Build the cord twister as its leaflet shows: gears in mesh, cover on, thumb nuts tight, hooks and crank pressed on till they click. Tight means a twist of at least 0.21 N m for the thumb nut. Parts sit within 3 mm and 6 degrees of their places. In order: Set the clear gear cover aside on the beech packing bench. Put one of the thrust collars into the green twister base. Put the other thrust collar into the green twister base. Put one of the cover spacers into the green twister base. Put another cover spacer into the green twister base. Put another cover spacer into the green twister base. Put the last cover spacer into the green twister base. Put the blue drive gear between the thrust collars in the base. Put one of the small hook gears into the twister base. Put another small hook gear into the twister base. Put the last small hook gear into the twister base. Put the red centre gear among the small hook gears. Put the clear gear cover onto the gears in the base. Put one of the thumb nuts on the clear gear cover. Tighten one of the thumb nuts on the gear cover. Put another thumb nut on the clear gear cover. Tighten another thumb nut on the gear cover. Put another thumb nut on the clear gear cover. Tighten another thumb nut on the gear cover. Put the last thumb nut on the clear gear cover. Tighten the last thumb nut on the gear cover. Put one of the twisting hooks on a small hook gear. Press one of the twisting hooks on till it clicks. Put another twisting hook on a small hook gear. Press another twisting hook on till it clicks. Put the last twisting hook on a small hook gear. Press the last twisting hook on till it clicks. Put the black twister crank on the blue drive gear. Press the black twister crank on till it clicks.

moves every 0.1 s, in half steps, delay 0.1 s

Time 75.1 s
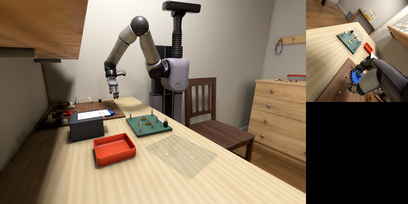C514 R445540452500600499530499405030t513518604i520561605m505561605r492534555e483451442

R443506574503550501500
R443506574503550501500
R442508573501552502500
R440508574501552502500e436542508
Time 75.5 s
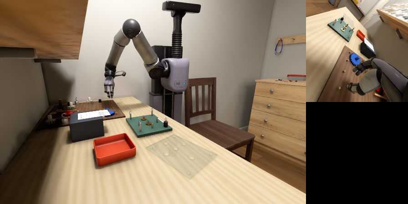C514 R435541465500600500502500400030t513518604i520561605m505561605r492534555e473453447

R437508573501550502500e436546508
R434506572500550500500e436556503
R434506570500550500500e438558507
R431506570500550500500e441564505
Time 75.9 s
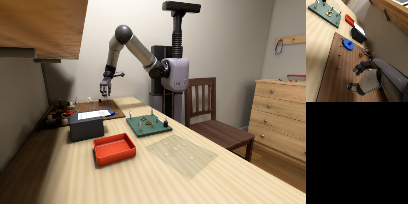C514 R425543477500600500473500404030t513518604i520561605m505561605r492534555e462460448

R431506570501550502500e445566507
R433506569501550502500
R437506564501546502500
R445506557501542502500e462552514
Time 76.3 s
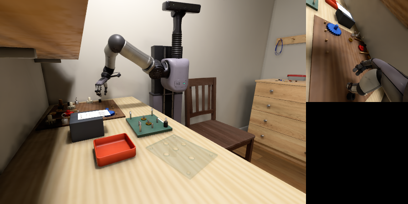C514 R413544488501600500447500415030t513518604i520561605m505561605r492534555e453470450

R461512542501530502500e470546507
R478516526501520502500
R491516512
R497510504
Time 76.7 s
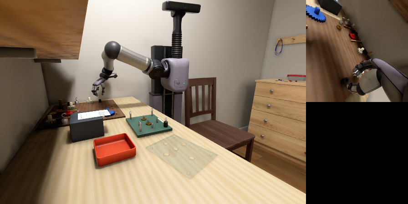C514 R405546496500600500431500427030t513518604i520561605m505561605r492534555e447478452

hold
hold
hold
hold
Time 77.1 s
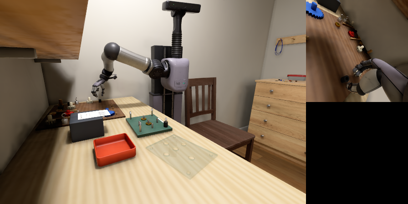C514 R405547497500600500430500429030t513518604i520561605m505561605r492534555e447478452

hold
hold
R503498496
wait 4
R504516498
R504534495t500502500i500497500m500498500
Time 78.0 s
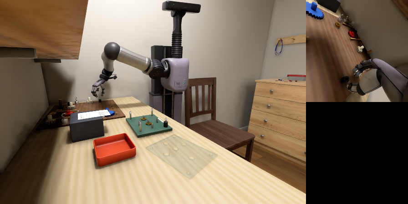C514 R405547496500600500430500429030t513518604i520561605m505561605r492534555e447478452

R506546494t500505500i500498500
R504544495t500502500i500498500m500498500
R504532498t500503500i500498500
Rt500499500i500499500
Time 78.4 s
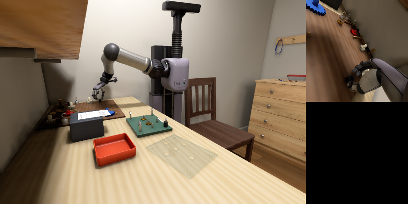C514 R405554495500600500430500429025t513521604i520559605m505559605r492534555e446480453

hold
Rt500504500i500496500m500496500
Ri500495500
Rt500505500i500495500m500495500
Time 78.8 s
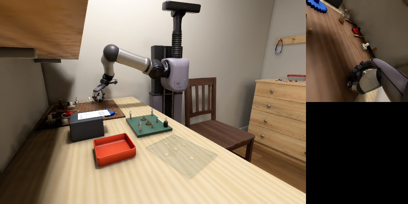C514 R405556496500600500430500429023t513522604i520557605m505557605r492534555e445481453

Rt500504500i500495500m500495500
Rt500504500i500495500m500495500
Rt499500500i500495500m500497500
Rt500503499i499499499m500499499
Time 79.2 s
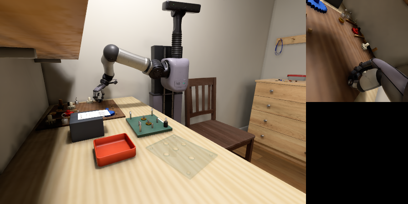C514 R405556496500600500430500429013t513526605i520551606m505552605r492534555e445481453

Rt500508498i499498499m500498499r500500499
Rt501513496i499497498m500496498r500500497
Ri499495498m500495498
Rt501512496i499494498r500500498
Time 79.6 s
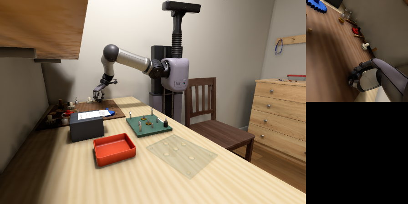C514 R405556496500600500430500429011t513527604i520550605m505552605r492534554e445481453

R502498499t501511497m500494498r500500498
Rr500500498
Rr500500498
hold
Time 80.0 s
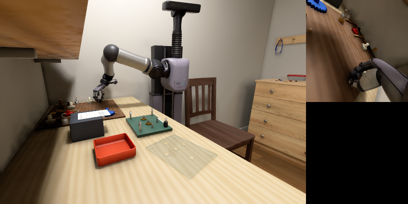C514 R405556496500600500430500429011t513528604i520550605m506552605r492534551e445481453

Rr500500498
hold
R502490499
R502474499m499494497r500501499
R505466497500498500500
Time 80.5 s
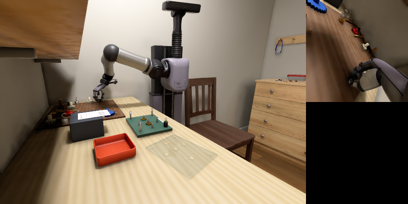C514 R405555495500600500430500429011t513528604i520550605m506552605r492534548e445480453

R512468493500494500500
R526478481500484500500
R544484467500474500500t502511496m500495498r500501499
R559488454500464500500
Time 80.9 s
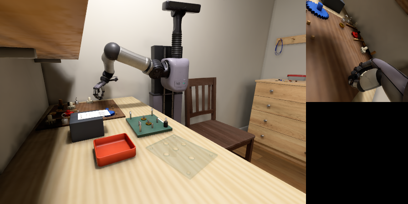C514 R407551494500600500434500425010t513527604i520550605m505551605r492535548e447479452

R569490447500456500500
R573490442500452500500
R575492441499450498500e538466474
R572490440499450498500
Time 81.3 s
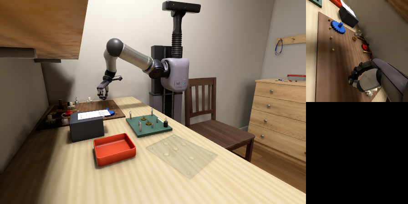C514 R418549485499600500454500411010t514528604i520550605m505551605r492536547e452474447

R569490439499450498500
R565490440500450500500
R561490440500450500500t500511497
R558492439500450500500
